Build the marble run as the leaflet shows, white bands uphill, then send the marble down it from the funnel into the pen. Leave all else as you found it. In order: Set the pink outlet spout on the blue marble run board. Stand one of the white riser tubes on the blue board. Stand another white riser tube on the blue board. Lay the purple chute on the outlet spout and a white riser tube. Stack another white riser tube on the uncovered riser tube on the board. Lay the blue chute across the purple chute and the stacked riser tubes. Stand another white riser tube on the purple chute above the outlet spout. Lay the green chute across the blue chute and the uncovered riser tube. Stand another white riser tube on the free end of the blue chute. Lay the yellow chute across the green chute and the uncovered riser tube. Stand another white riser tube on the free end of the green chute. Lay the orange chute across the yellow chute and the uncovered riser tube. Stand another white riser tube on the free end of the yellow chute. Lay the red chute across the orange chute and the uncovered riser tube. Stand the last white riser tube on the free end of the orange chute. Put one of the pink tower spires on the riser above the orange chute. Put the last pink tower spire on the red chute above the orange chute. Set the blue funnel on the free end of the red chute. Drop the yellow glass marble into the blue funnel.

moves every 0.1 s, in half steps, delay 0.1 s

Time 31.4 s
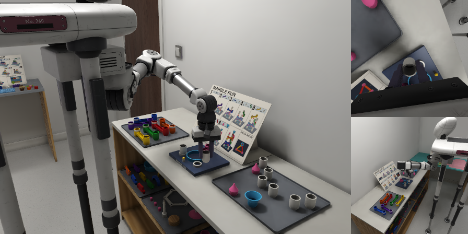C520 R533642521501600500402501479032e474551579

R464512532500482502500
R483510517
R494504506
hold
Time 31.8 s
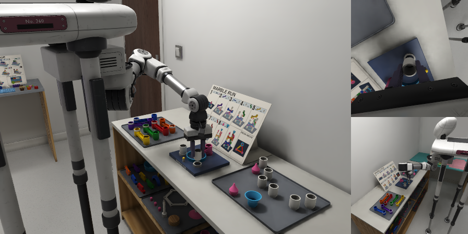C520 R526644527500600500405500469032e463551581

hold
R500514500
R500526502
R500528500
R500522500
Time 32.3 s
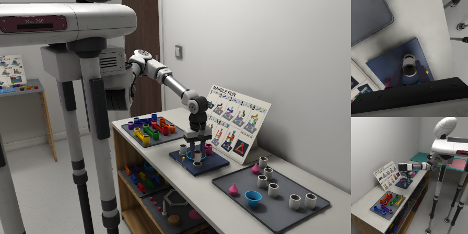C520 R526646527500600500405500469032e464552582

R500518500
R500516500
R500510500
hold
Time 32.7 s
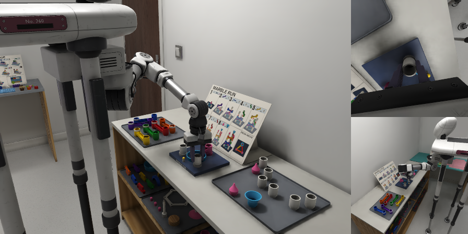C520 R526650527500600500405500469032e465555582

hold
R500502500500500500520
hold
hold
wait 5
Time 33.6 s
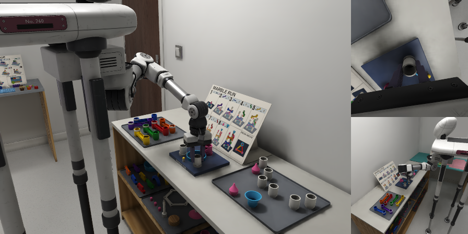C520 R526651527500600500405500469037e465555582

R500500500
hold
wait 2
R500472500
R498446504500498500500
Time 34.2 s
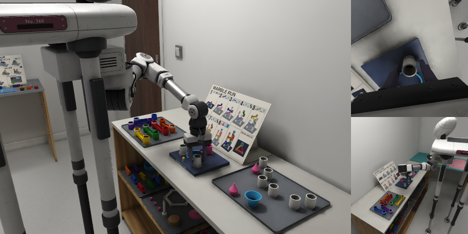C520 R526651527500600500405500469052e465555582

R487436521500494500500
R474444541500488500477
R460456566500476500500e404468498
R447470583500466500500
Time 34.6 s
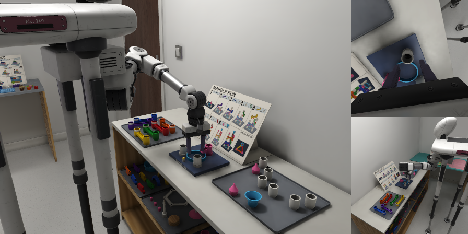C520 R524640531500600500406500465052e457547581

R440486593500460500500
R438494597500458500500
R438500597502460500500
R438504597502460500500
